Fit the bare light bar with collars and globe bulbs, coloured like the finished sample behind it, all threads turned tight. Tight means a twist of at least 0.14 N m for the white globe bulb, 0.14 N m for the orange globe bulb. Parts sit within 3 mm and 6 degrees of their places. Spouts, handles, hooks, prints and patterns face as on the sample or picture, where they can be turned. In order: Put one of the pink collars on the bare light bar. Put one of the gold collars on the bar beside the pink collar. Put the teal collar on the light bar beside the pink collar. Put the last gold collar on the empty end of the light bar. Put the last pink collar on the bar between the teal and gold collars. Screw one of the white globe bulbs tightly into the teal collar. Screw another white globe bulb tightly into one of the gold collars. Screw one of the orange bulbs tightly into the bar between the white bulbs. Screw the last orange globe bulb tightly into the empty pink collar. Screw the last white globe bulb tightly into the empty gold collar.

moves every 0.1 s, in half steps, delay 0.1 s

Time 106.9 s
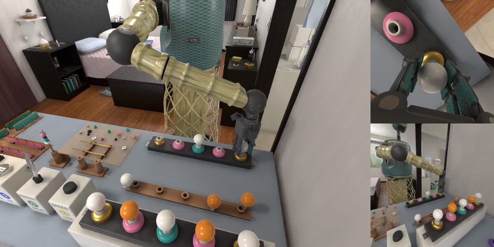C538 R559645397500600500599499517041e448546419

R500500502502600500500
R503500504502600502500e498512502
R503500504502602502500
R502500502502602502500
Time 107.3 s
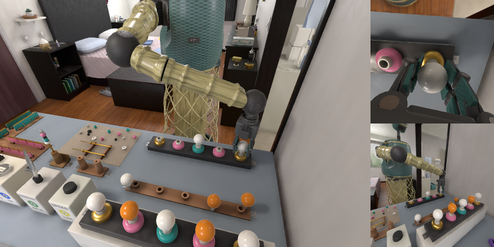C538 R559645397501600500583499444041e448548419

R502500502502602502500
R502500502502602502500
R502500502504600501500e502510500
R502500502504600501500
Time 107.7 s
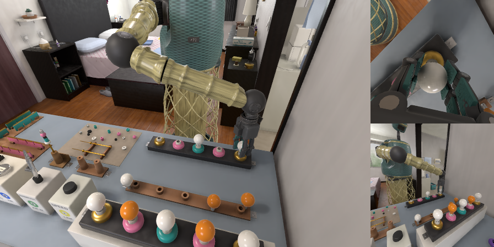C538 R559645397501600499521499402041e447548419

R502500502504600501500
R504500501504602499500e496516503
R504500501504602499500
R504500501504602499500
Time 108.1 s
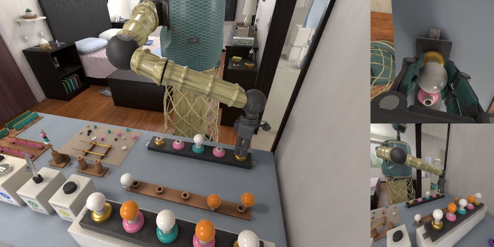C538 R559645397500600499440499420041e447551419

R504500499504602499500
R504500499504600497500e492520503
R502500500502600498500
R502500500502600498500
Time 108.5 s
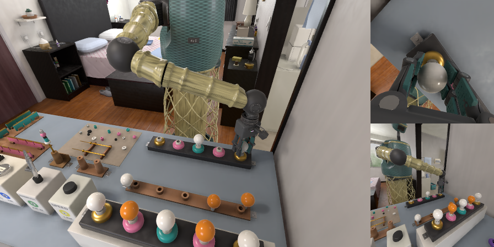C538 R559645397499600500403499474041e447553420

R502500500502598498500
R502500500502584498500
R502500500502562498500
R502500500502534498500
